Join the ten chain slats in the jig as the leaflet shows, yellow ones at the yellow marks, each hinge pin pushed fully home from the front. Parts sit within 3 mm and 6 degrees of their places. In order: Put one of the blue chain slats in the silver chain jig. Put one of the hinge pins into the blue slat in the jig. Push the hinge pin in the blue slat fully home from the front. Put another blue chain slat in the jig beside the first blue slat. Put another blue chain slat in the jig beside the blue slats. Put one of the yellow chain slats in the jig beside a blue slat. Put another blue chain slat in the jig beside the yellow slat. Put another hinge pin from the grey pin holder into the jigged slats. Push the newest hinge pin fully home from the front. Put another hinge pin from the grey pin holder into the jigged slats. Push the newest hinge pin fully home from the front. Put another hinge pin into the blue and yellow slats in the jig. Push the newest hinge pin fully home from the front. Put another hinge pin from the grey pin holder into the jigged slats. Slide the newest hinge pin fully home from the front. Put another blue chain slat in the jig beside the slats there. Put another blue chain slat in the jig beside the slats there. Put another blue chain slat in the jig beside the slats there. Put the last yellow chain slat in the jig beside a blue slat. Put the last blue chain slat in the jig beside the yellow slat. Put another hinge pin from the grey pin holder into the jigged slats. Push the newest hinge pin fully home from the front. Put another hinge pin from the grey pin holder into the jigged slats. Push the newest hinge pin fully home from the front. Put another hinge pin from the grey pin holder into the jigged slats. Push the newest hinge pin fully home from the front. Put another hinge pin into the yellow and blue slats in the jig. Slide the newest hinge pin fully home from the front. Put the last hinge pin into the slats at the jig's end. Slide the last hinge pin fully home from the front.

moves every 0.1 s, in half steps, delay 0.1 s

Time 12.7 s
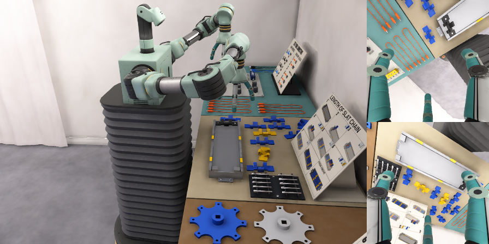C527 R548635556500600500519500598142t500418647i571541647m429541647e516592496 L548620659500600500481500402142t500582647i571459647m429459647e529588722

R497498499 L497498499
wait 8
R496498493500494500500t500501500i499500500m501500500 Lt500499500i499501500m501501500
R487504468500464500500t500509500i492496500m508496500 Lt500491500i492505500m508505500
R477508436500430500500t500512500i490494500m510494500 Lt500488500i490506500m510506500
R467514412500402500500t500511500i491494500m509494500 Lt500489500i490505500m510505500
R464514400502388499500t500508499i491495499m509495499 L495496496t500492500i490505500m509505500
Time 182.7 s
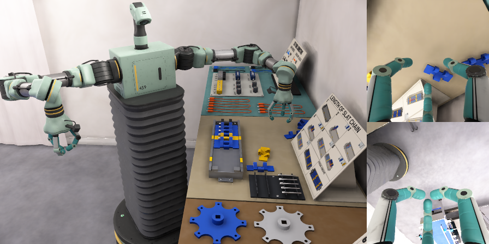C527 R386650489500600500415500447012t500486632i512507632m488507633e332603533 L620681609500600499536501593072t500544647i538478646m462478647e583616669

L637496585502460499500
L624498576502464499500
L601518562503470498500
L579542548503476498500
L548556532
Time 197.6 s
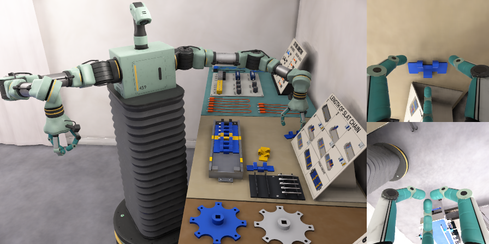C527 R386650489500600500415500447012t500486632i512507632m488507633e332603533 L632691602500600501578500563096t500556646i549472646m452472646e585620653

L497550499
L497550499
L498534501
hold
hold
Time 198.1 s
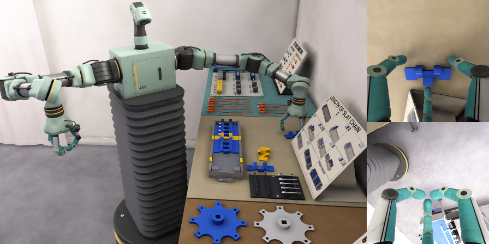C527 R386650489500600500415500447012t500486632i512507632m488507633e332603533 L632699601500600501578500563096t500556646i549472646m452472646e585623651

hold
hold
Lt500496500i495503500m505503500
hold
Li495503500
Lt500497500i495503500m504503500
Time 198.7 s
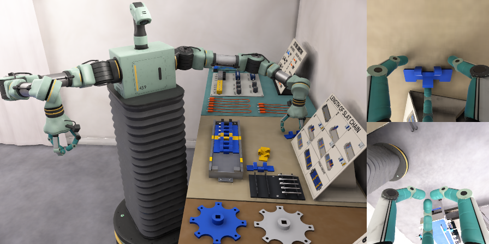C527 R386650489500600500415500447012t500486632i512507632m488507633e332603533 L632700601500600501578500563088t500553646i545474646m455474646e585624651

Lt500495500i495503500m504503500
Li495502500m504503500
Lt500495500i496502500m505502500
Lt500495500i496502500m505502500
Lt500495500i496503500m504502500
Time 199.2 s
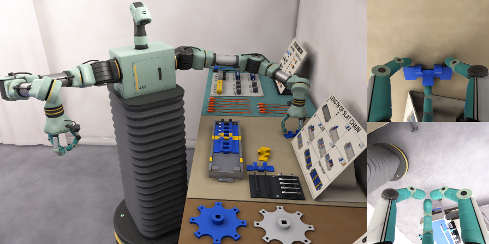C527 R386650489500600500415500447012t500486632i512507632m488507633e332603533 L632700601500600501578500563075t500547646i539477646m461477647e585624651

Lt500495500i496503500m504503500
Lt500495500i496502500m504503500
Lt500495500i496502500m504503500
Lt500499500i499500500m501500500
Lt500495499i493504498m507504498
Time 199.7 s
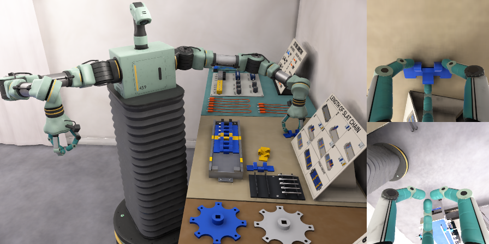C527 R386650489500600500415500447012t500486632i512507632m488507633e332603533 L632700601500600501578500563065t500541647i535480647m464480647e585624651

Lt500490497i487508496m514508496
Lt500486497i483511495m518510495
Lm516509496
Lm512507496
L498488501t500485497i484513495m510505498
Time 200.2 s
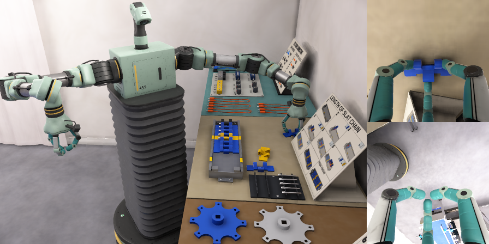C527 R386650489500600500415500447012t500486632i512507632m488507633e332603533 L632700601500600501578500563056t500538646i532480646m472484645e585624651

L498470501t500485496i485513495
L498442501t500486496i485514495m510505497
L497410502
L480394491500502500500i485516495
L447394471500504500500
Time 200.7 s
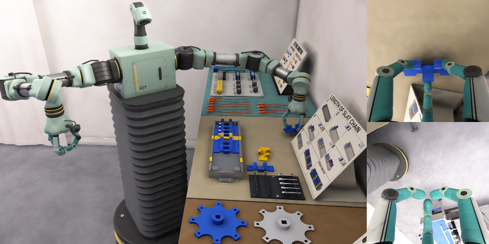C527 R386650489500600500415500447012t500486632i512507632m488507633e332603533 L632688601500600501578500563056t500538646i532480646m472484646e585619653

L408418446500508500500
L376450424500510500500i485516494
L354476411500512500500
L343490404500514500500
L339496402499514503500i486517494m508505498
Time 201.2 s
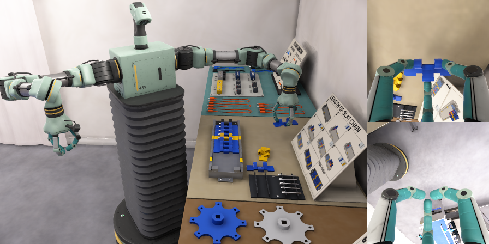C527 R386650489500600500415500447012t500486632i512507632m488507633e332603533 L609678587501600500582499557056t500538646i532481646m473484645e585616653

L339496402499514503500e503504432
L339498402499514503500
L337496403500514500500
L337498403500514500500
L339498402500514500500m506504498
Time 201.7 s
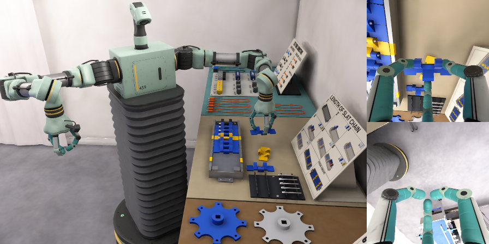C527 R386650489500600500415500447012t500486632i512507632m488507633e332603533 L577678568501600501587499549056t500539646i533482646m473484646e585617637

L340498404499514503500
L340498404499514503500
L347502408498514501500
L359514415498512501500i486517493m505504498
L390524436500510500500
